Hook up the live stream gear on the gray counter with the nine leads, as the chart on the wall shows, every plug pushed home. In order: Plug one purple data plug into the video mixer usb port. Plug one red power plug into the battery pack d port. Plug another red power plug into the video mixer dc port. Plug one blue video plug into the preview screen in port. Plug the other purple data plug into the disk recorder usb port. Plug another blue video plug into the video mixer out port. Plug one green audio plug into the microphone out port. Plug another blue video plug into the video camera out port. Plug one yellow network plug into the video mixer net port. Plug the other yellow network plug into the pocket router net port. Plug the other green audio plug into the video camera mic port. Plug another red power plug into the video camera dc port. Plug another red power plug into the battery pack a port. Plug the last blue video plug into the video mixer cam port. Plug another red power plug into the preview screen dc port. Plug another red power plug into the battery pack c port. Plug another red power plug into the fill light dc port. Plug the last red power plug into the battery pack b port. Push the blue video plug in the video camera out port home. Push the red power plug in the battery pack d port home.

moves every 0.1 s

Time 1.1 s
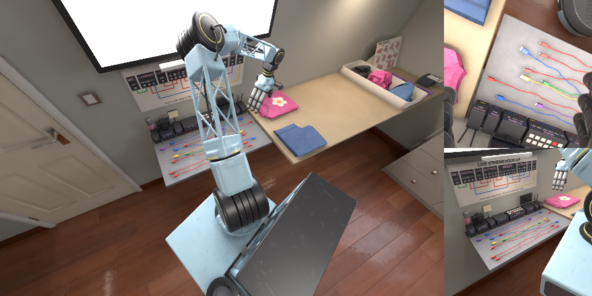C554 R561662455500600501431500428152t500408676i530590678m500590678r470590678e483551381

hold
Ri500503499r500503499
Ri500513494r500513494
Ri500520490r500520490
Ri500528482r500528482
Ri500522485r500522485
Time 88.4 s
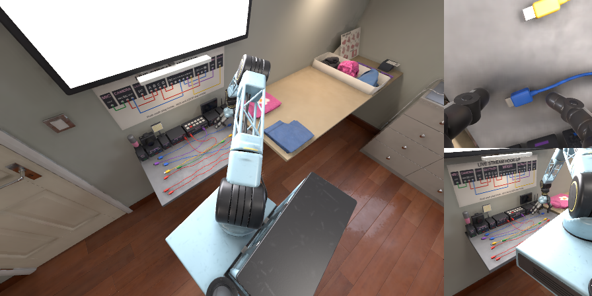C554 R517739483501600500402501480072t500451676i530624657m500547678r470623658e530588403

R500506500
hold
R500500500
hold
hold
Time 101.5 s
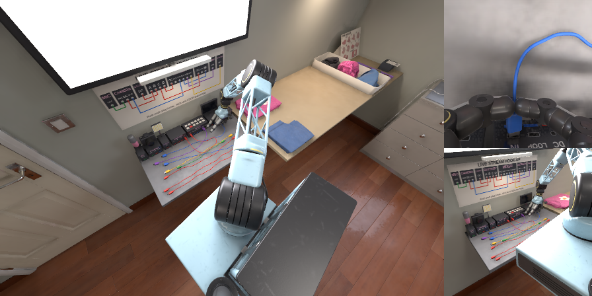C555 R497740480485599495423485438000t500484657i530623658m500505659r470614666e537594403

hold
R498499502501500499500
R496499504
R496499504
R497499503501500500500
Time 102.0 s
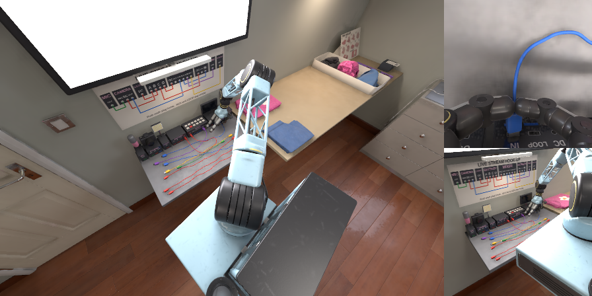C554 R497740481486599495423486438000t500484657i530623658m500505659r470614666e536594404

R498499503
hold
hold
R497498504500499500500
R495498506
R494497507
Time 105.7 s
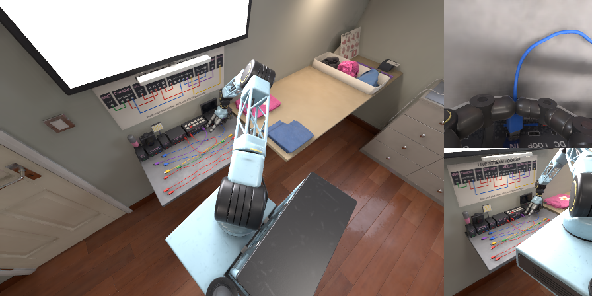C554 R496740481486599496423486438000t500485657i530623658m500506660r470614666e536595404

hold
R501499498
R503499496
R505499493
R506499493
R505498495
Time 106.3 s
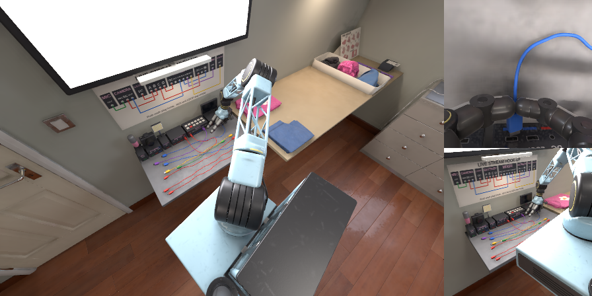C554 R498740479486599496423487438000t500485657i530623658m500506660r470614666e537593403

R504496499
hold
R501498500
hold
hold
hold
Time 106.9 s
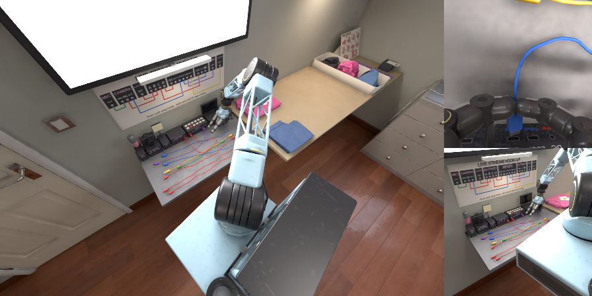C554 R499739479486599496423486438000t500485657i530623658m500506660r470614666e538592402

R500500501497501505500
R499501501494501511500
R501502502492501514500
R499501502492501514500
R498500501495501509500
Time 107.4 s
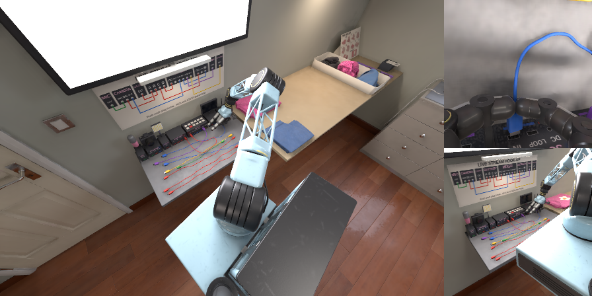C554 R498739479469594486426467441000t500485657i530623658m500506660r470614666e548602402

hold
hold
hold
hold
hold
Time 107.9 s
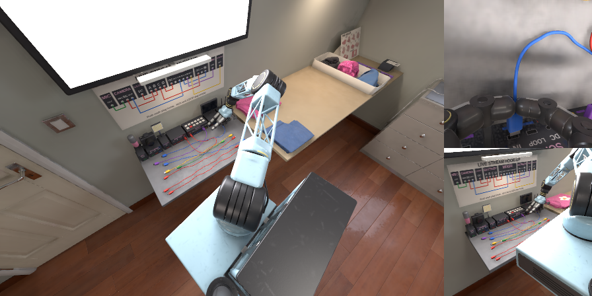C555 R498739479467593486427465442000t500485657i530623658m500506660r470614666e550604402

R500500501501499499500
R499500502502499497500
R496500505
R494500506501500499500
R496500505
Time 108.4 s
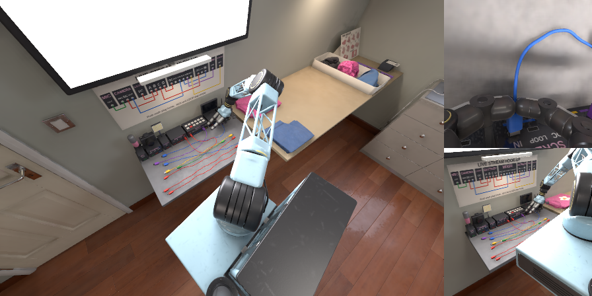C554 R497739481470594487426468440000t500485657i530623658m500506660r470614666e547604403

hold
hold
hold
hold
R498499502
R496499504501500499500
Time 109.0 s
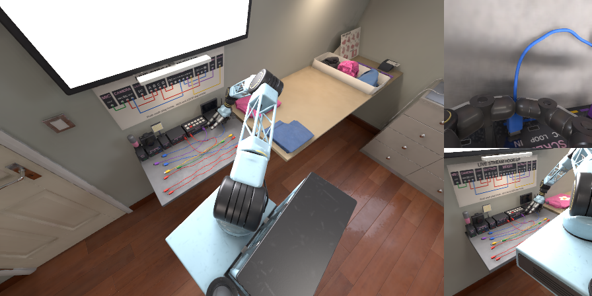C554 R497739481470594487426468440000t500485657i530623658m500506660r470614666e547604403

R495499506
R494498507
R494497507
R493497508
R493497508
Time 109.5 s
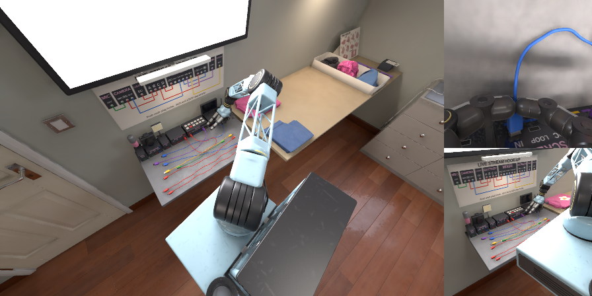C554 R496740482471595487426469440000t500485657i530623658m500506660r470614666e546604404

R492497508
Rt500505497
hold
R493497509
hold
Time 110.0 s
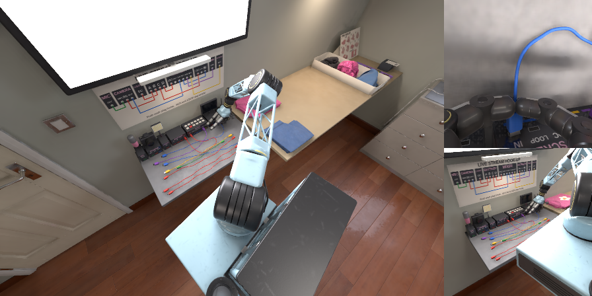C554 R496740482471595488426469441000t500485657i530623658m500506660r470614666e546604404

hold
hold
R498496502
R503497496
R503498495500499501500
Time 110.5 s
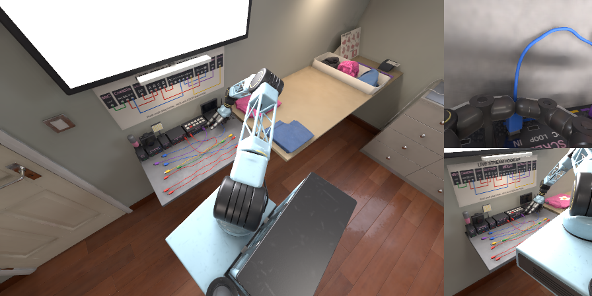C555 R497739481470595489426470441000t500485657i530623658m500506660r470614666e547603403

R501501496499499502500
hold
R502500500t500505497
hold
Rt500504498
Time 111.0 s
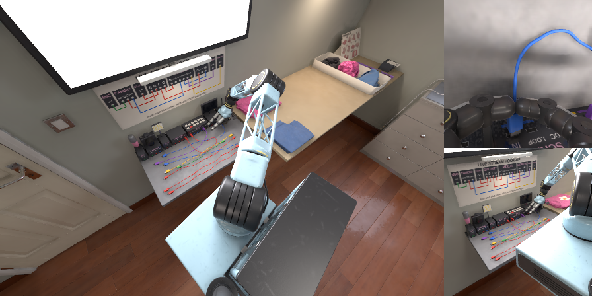C554 R498739480469594488427468440000t500485657i530623658m500506660r470614666e549603402

hold
R499500500
R498500500
R497500499
hold
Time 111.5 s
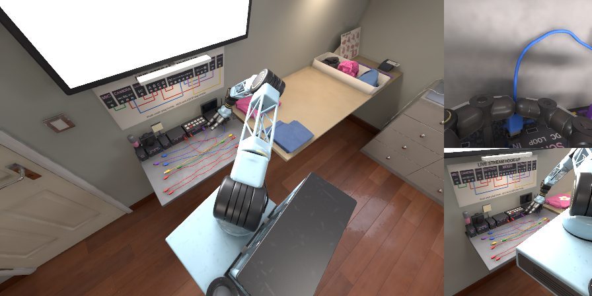C554 R497740480469594488427468440000t500485657i530623658m500506660r470614666e549604402

hold
hold
R498501503499500500500
R498503505
R498503505499500499500
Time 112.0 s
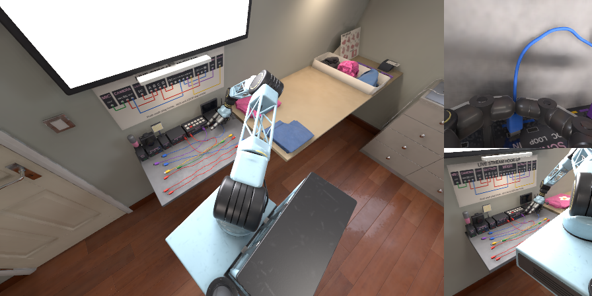C555 R497740481469594487427467441000t500485657i530623658m500506660r470614666e548605403

hold
R499499501500500500500
hold
hold
hold
